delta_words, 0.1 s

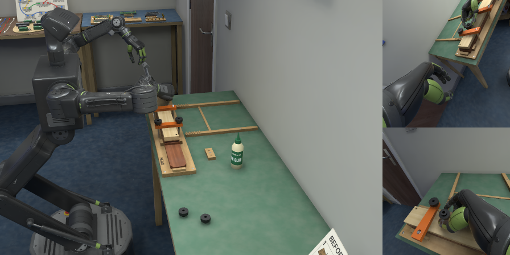R -131 827 1807, -14 71 69, 98 -1 20, 17, tips 16 24 124, 15 67 125, 7 45 64, -10 43 57, -22 42 52. L -294 764 2108, 0 100 0, -92 0 40, 26, tips 15 -26 124, 24 -67 126, 6 -67 126, -10 -40 66, -21 -39 59. Base. Camera 916, 0 48 87, 100 0 0

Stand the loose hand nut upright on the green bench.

R right 1 up 2 close 15t500508499i501493498m500500500r500500500l501500499 L right 0 open 1t500500500m500499500r500500500l499500500 B500500500
